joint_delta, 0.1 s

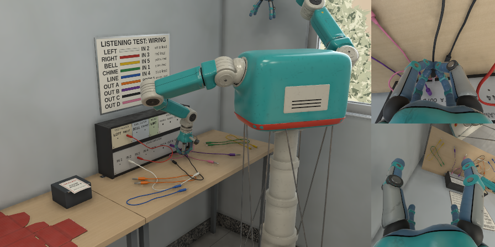R joints 136 28 -87 29 124 -114 -62, 480 -90 1487, 14 10 -98, -17 98 7, 126, tips 0 -73 123, 72 0 123, 0 72 123, -72 0 123. L joints 32 71 -72 115 44 -60 43, 339 377 818, 18 7 -98, -92 37 -14, 7, tips 0 7 120, 7 0 121, 0 -13 123, -15 0 123. Torso joints 550. Base. Camera -1316 776 1485, 93 -23 -29, -24 -97 -1

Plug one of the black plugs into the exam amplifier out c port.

Rm500500500 L500500500499501500499493t500485490i476500482m500529479r529500480 B500500500
